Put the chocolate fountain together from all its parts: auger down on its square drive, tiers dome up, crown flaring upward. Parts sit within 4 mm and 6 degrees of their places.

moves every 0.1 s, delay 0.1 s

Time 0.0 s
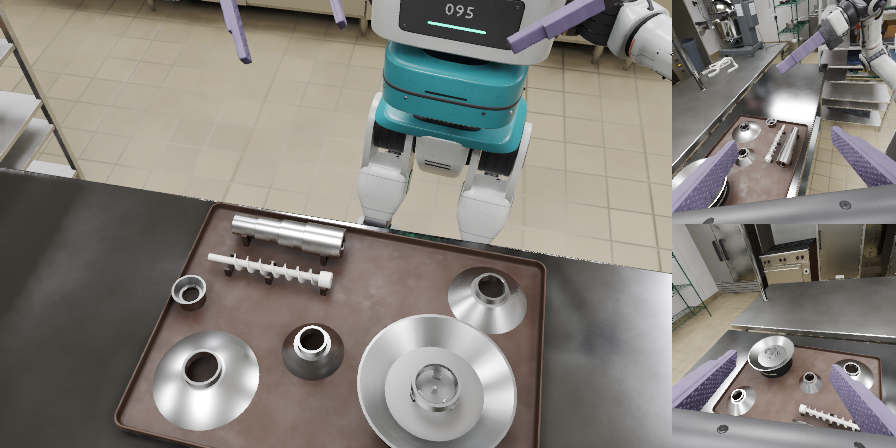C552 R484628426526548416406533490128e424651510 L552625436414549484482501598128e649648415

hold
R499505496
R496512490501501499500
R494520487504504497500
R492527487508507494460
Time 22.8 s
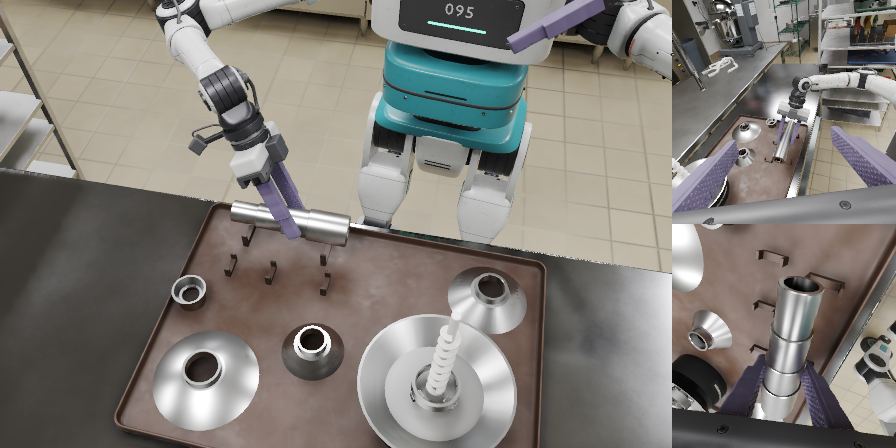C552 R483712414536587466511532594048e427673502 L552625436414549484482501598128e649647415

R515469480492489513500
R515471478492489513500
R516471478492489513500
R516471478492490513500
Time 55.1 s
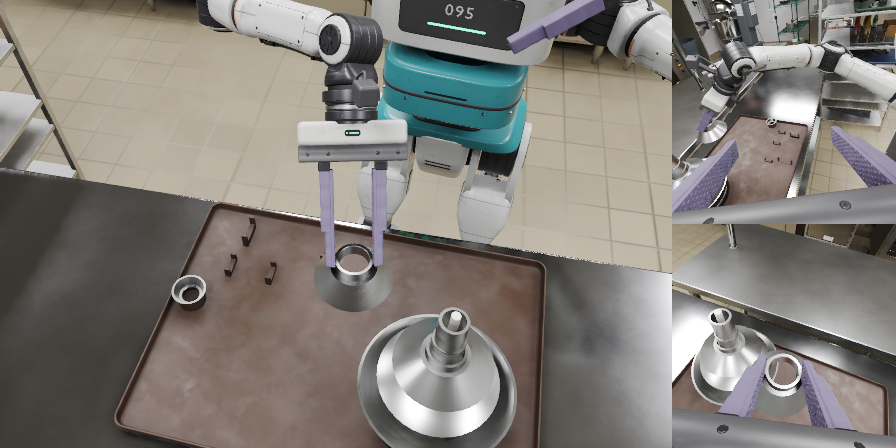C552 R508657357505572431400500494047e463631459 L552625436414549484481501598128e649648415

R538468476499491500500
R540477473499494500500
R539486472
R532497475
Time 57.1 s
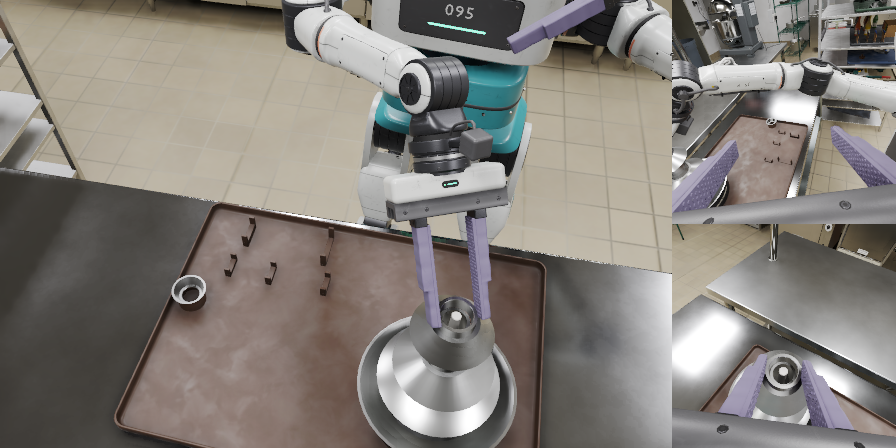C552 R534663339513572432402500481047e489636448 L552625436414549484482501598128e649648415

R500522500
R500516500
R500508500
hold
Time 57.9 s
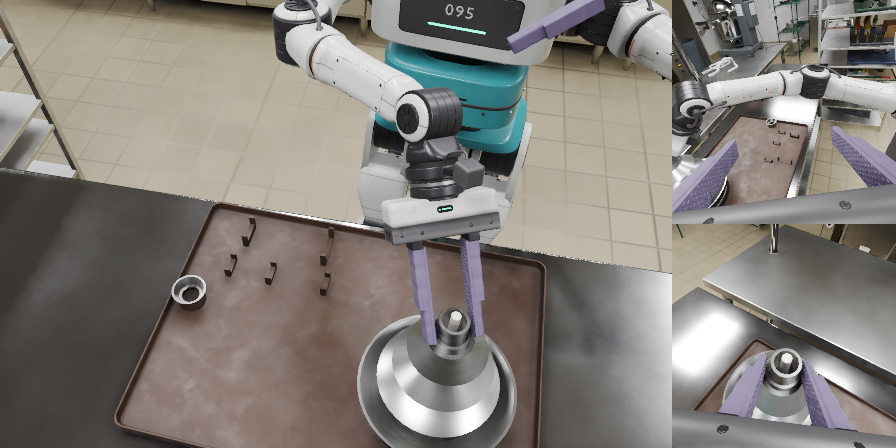C552 R534672339513572432402500481059e486639447 L552625436414549484482501598128e649648415

hold
hold
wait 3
R498495507
R495491515
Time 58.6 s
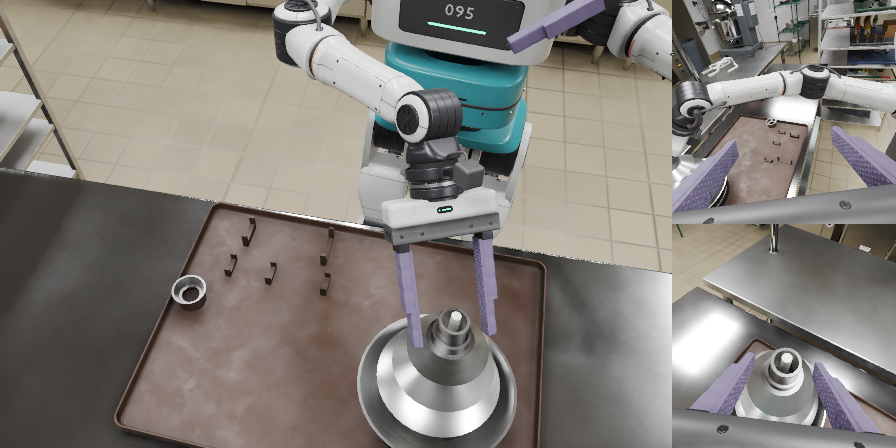C552 R534672339513572432402500481080e485639448 L552625436414549484482501598128e649648415

R488495523
R482505529
R473514532501501500500
R466520533501503500500
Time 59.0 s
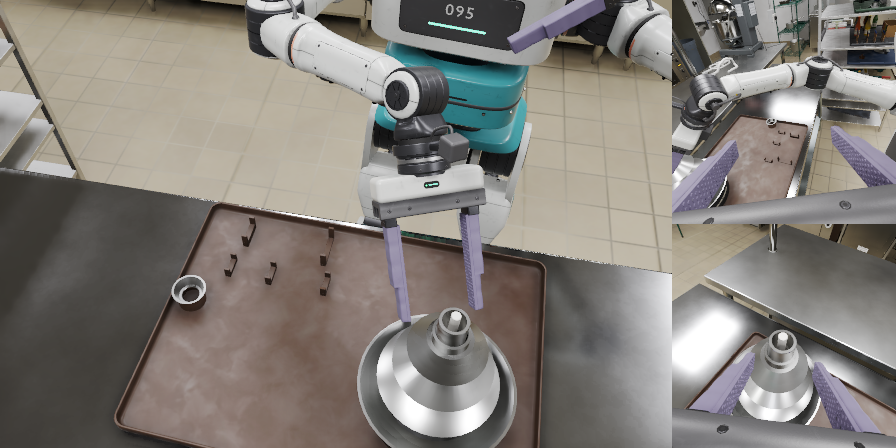C552 R528671350513571431402500481080e469638453 L552625436414549484482501598128e649648415

R462524533501508500500
R459525531501513500500e466502521
R457526529501516500500
R456525528501517500500
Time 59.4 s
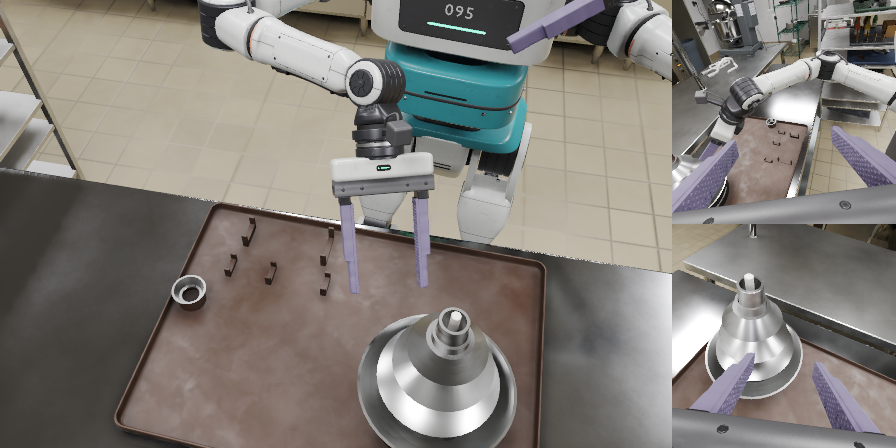C552 R511681364503571430400500496080e453641463 L552625436414549484482501598128e649648415

R455526526501517500500
R454526525501517500500
R454526524501517500500
R454525523500517500500
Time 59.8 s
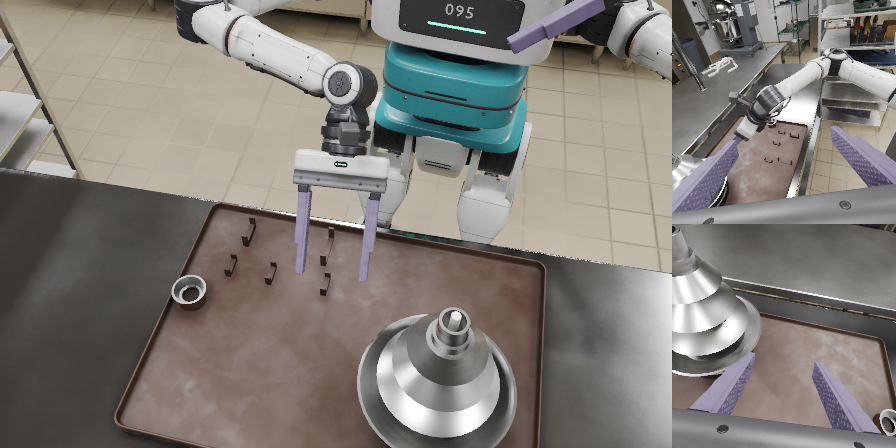C552 R492693376485572432402500521080e443645471 L552625436414549484482501598128e649648415

R454525523500517500500e485507517
R453525522501517501500
R452524520501517501500
R452525519500517500500
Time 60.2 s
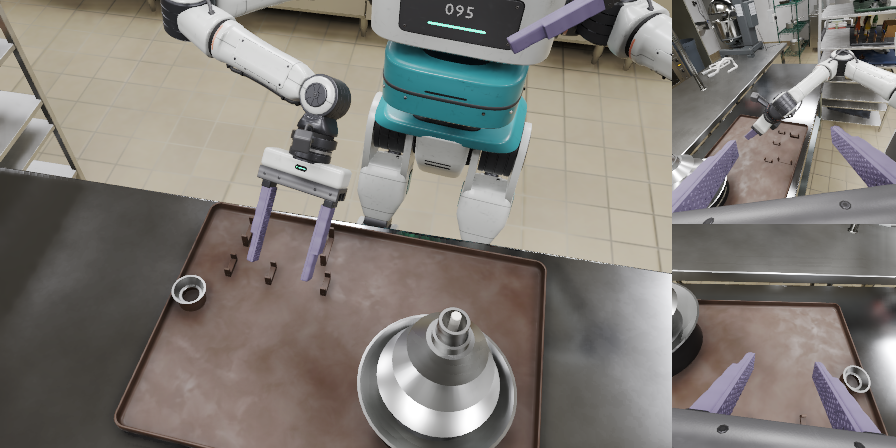C552 R471703385468572438411500545080e436650479 L552625436414549484482501598128e649648415

R451525518500517500500
R452525516500516500500
R454525512500514500500e493510512
R459524508500511500500e495507509
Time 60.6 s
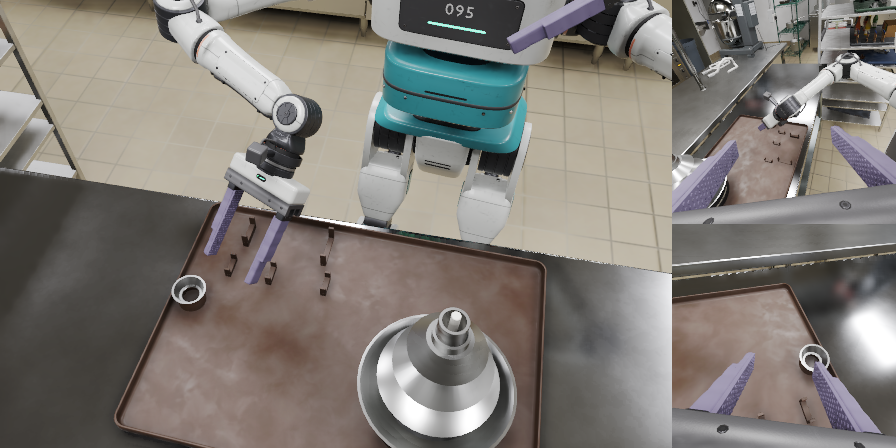C552 R450714393454572447425500566080e432655485 L552625436414549484482501598128e649647415

R470520502500507500500
R481515497
R492508496
hold
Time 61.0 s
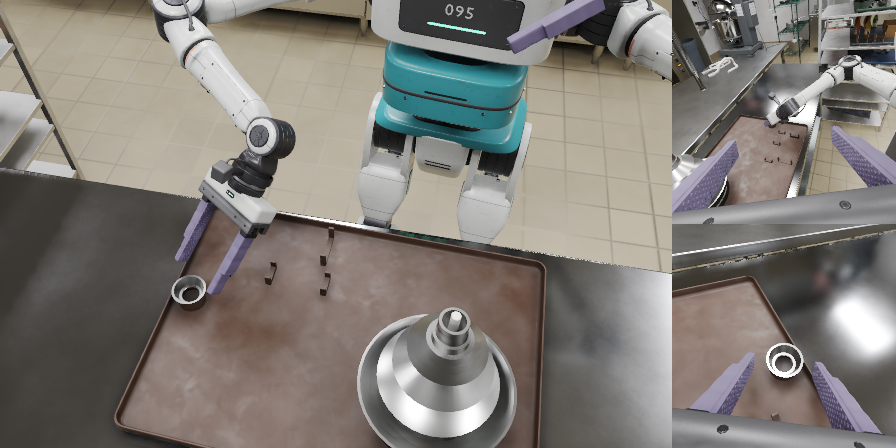C552 R438723393450572452431500572080e431658487 L552625436414549484482501598128e649648415

hold
R500500500
R499501499
R495506496501501501500
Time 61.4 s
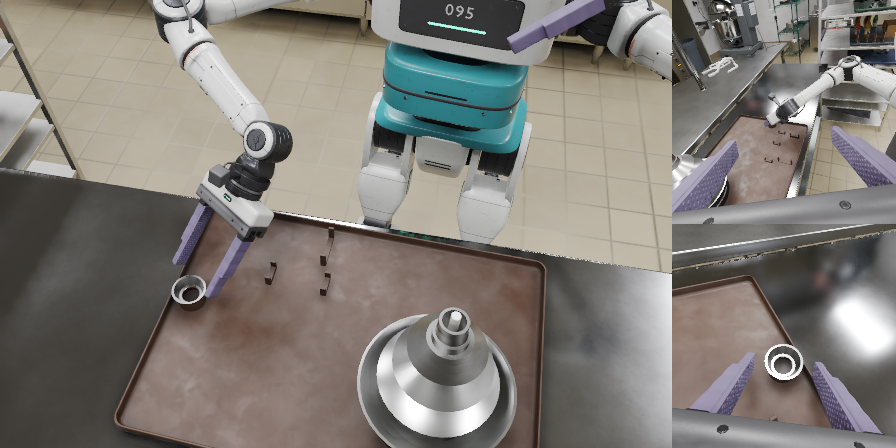C552 R438723393450572452431500572080e431658487 L552625436414549484482501598128e649648415

R492511492
R492513491
R493510494
R497505497
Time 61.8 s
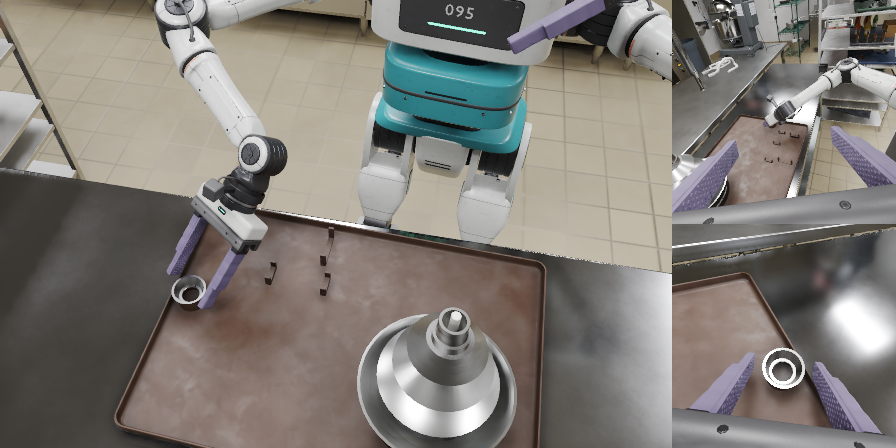C552 R434728390449572453431499573080e432660485 L552625436414549484482501598128e649648415

hold
R500500500
R500500500500500500460
R500500500500500500460
R500500500500500500460
hold
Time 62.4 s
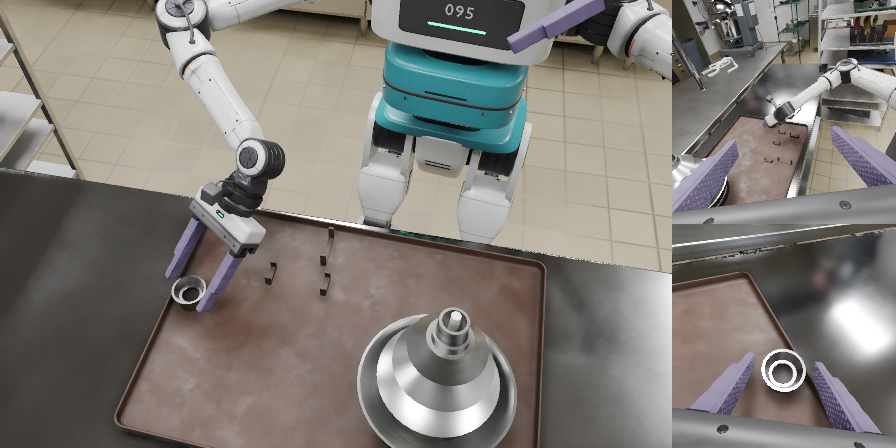C552 R434728390449572453431499573075e432660485 L552625436414549484482501598128e649648415

R500500500500500500472
hold
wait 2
R501490499
R503479497
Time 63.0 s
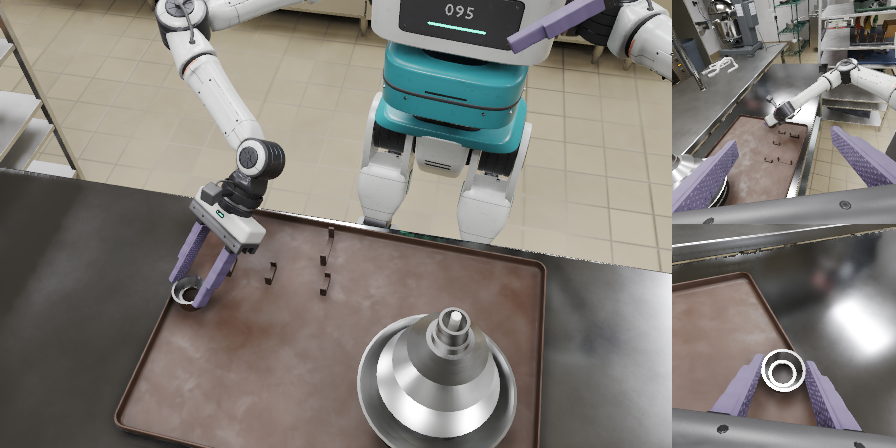C552 R434728390449572453431499573057e432660485 L552625436414549484482501598128e649648415

R509468493
R517462488e508482487
R523459484
R526459481
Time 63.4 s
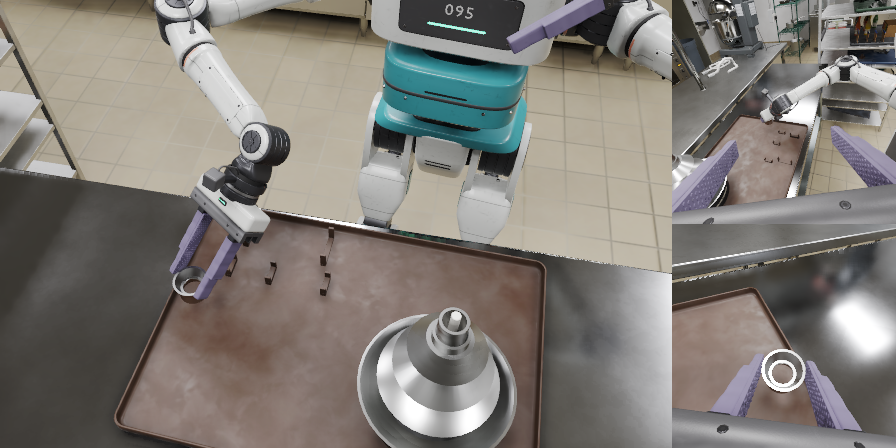C552 R439713386449572453431499573057e435653480 L552625436414549484482501598128e649648415

R530460480500498500500
R532462479499495500500
R534463479499490500500
R535464478500486500500
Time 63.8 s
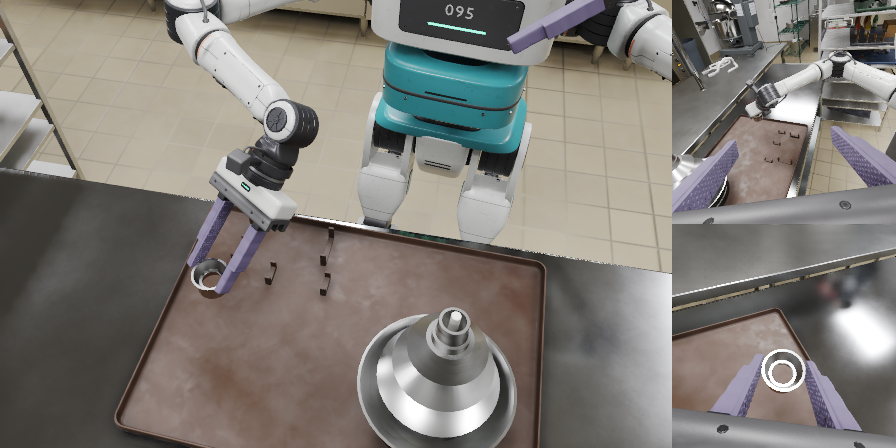C552 R453696377452572450427499569057e442646471 L552625436414549484482501598128e648648415

R537465478500485500500
R538467478499485500500e514482490
R540468478499484500500e516482489
R540468479500484500500e517487488
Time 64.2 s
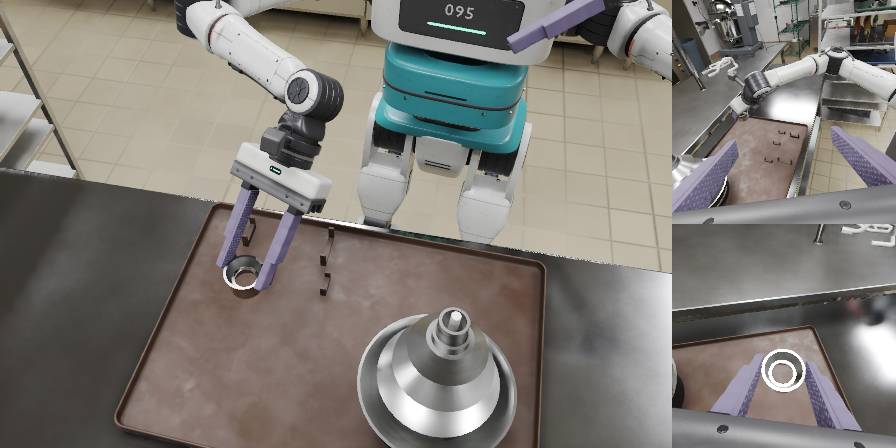C552 R469681367464572440414499551057e449639466 L552625436414549484482501598128e649647415

R541469479500484500500e519490487
R542470479499485499500e521489487
R543471479499485499500
R544472480499484500500
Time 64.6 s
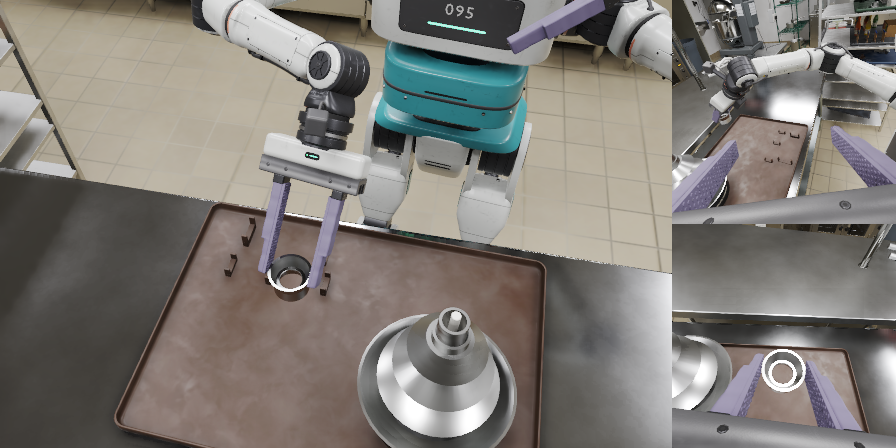C552 R488667358480572434404500529057e458634460 L552625436414549484482501598128e649648415

R545474480500484500500
R546474480500485500500
R547476481499485500500
R547478481499485500500
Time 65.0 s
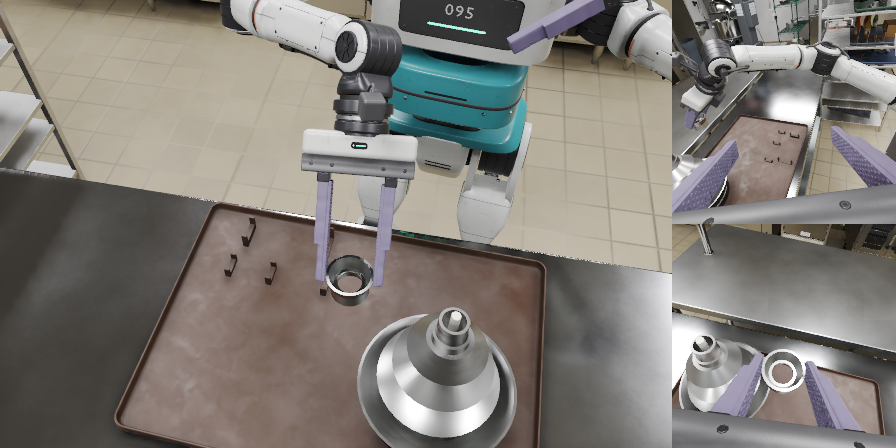C552 R508656349496572431400500506057e473630454 L552625436414549484481501598128e649647415

R546481482499486500500
R545485484499487500500
R537493487499490500500
R527500490499495500500
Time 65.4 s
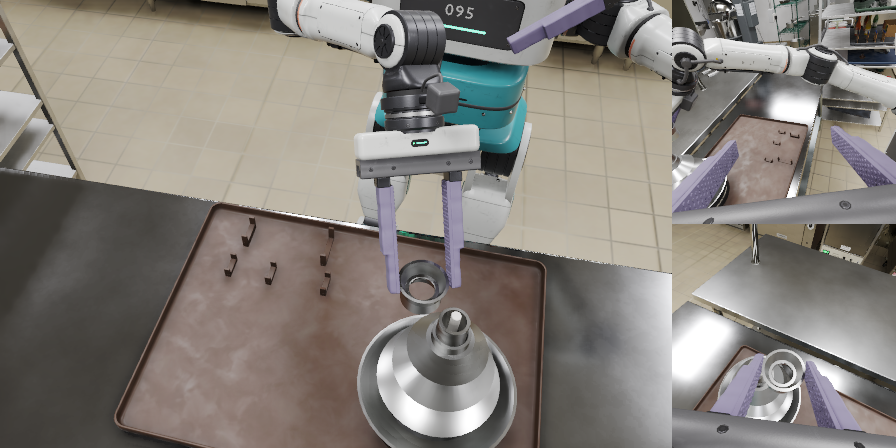C552 R528649342510572432401500485057e492628450 L552625436414549484481501598128e649647415

R516507493499498500500
R507510497
R502508499
hold
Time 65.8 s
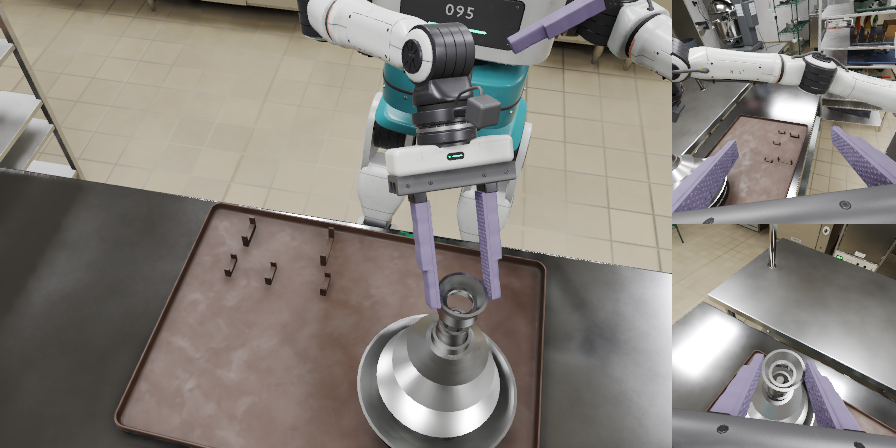C552 R534652339512572431402500482057e495630449 L552625436414549484482501598128e649648415

hold
hold
R499508500
R498515500
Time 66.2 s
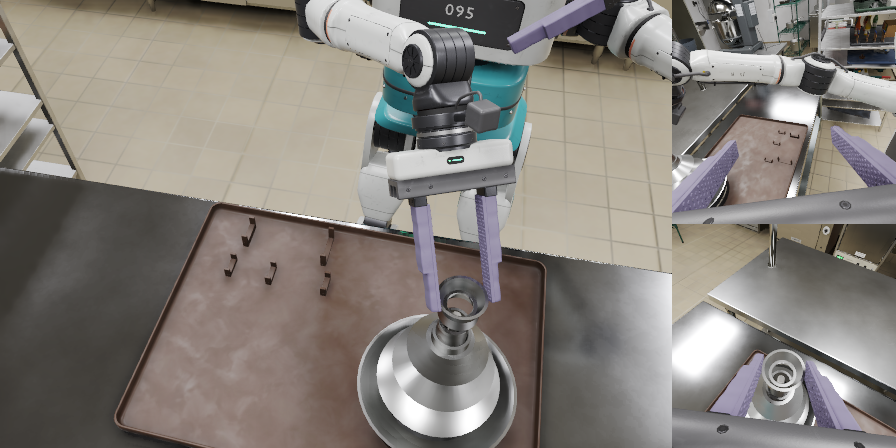C552 R534653339512572431402500482057e494631449 L552625436414549484482501598128e649648415

R499516500
R500512500501500499500
R501510500
R500510500
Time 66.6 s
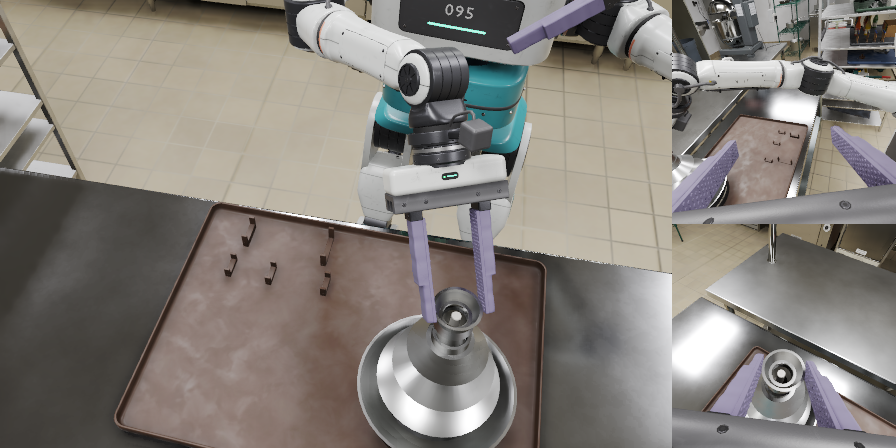C552 R534659339513572432402500482057e491633448 L552625436414549484482501598128e649648415

R499507500
hold
hold
R500501500
R500502500500500500528
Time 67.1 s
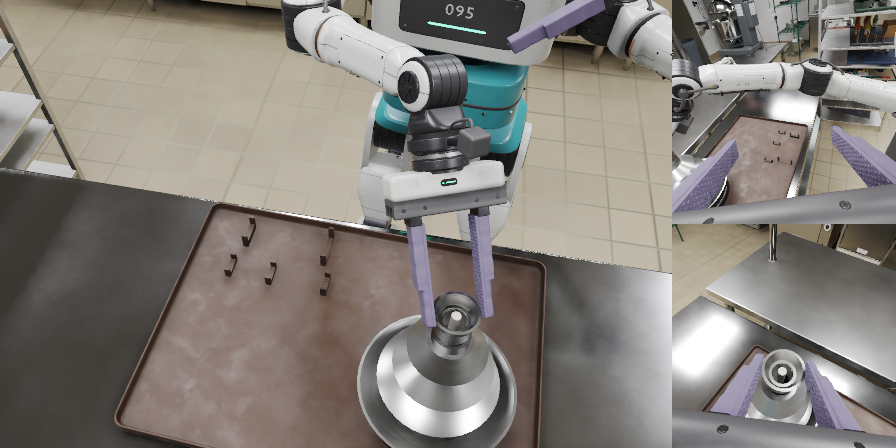C552 R534661339513572432402500482057e490634448 L552625436414549484482501598128e649648415

hold
hold
R500501500
hold
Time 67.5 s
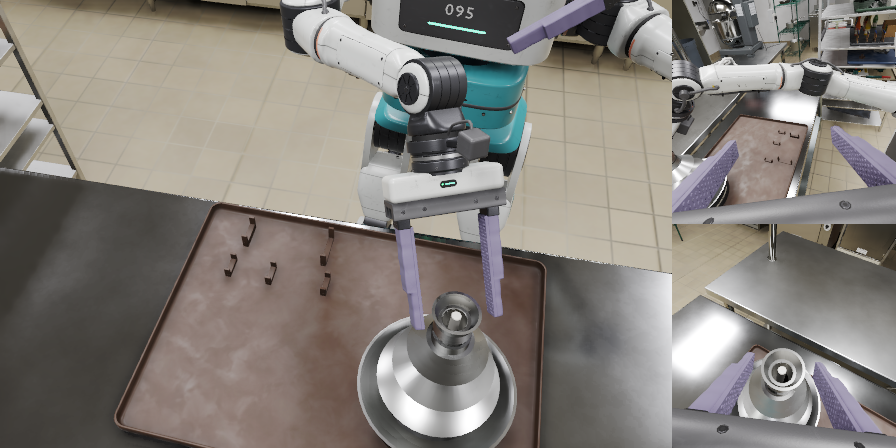C552 R534661339513572432402500482085e490635448 L552625436414549484482501598128e649648415

hold
hold
hold
R499492507
R497483516
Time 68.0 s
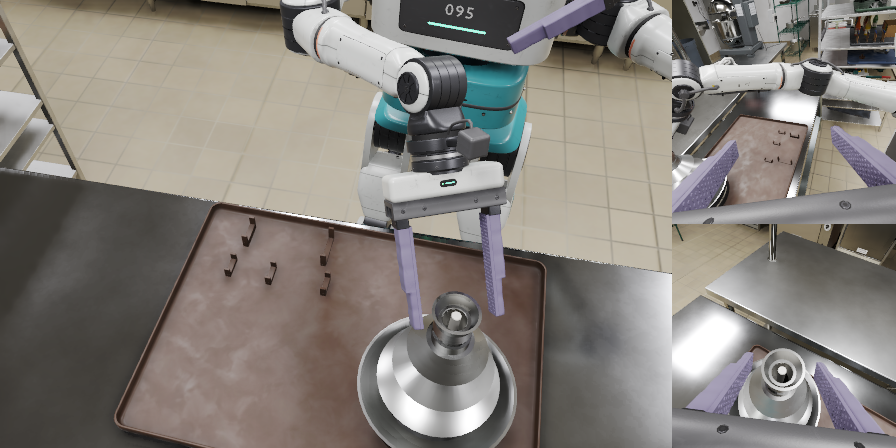C552 R534661339513572432402500482085e490635448 L552625436414549484482501598128e649648415

R495473525
R494468531
R494465534
R494466533
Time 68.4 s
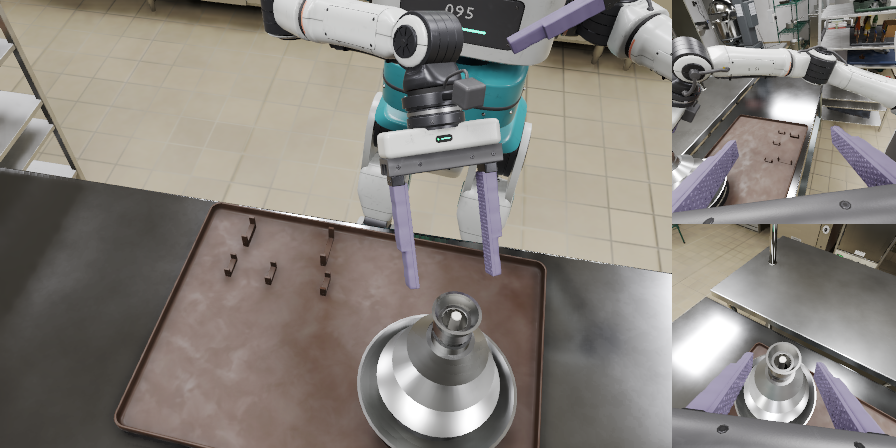C552 R532648351513571431402500482085e479627453 L552625436414549484482501598128e649648415

R495473526
R497481518
R499491509
hold
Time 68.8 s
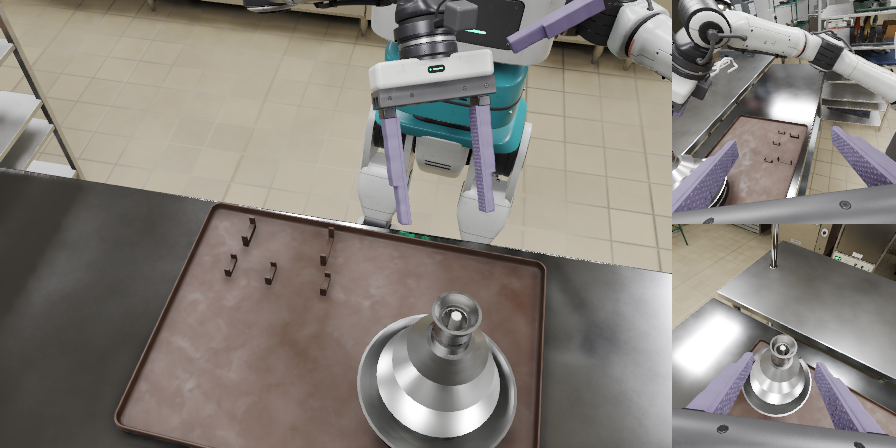C552 R530638361513572431402500482085e475622457 L552625436414549484482501598128e649648415

hold
hold
hold
hold
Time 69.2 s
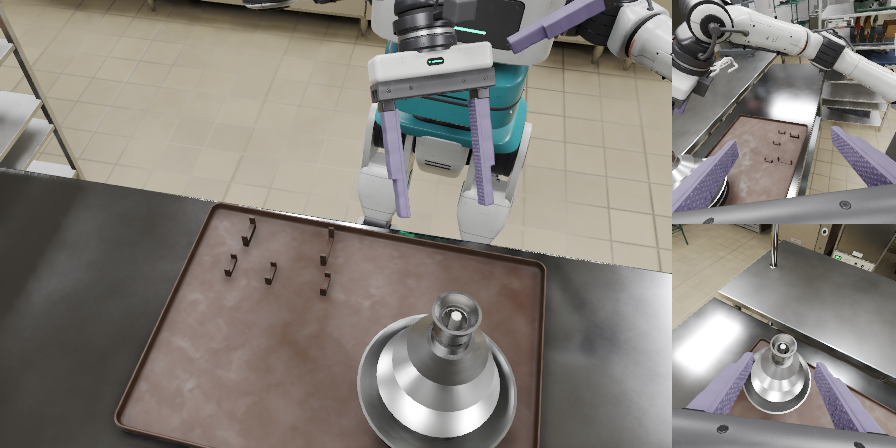C552 R530638361513572432402500482085e475622457 L552625436414549484482501598128e649648415

hold
hold
hold
hold
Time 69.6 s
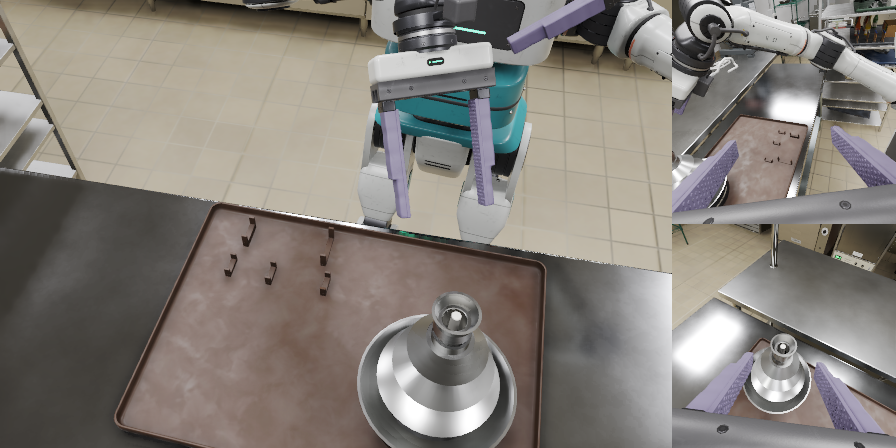C552 R530638361513572432402500482085e475622457 L552625436414549484482501598128e649648415

hold
hold
hold
hold
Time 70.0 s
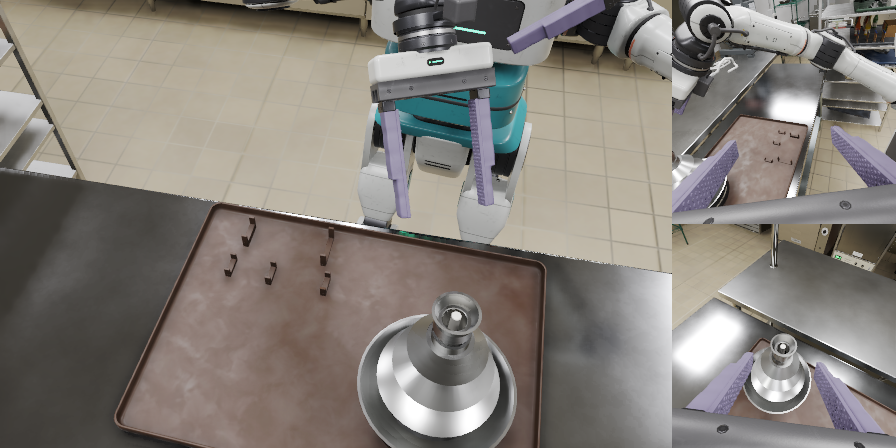C552 R530638361513572432402500482085e475622457 L552625436414549484482501598128e649648415

done
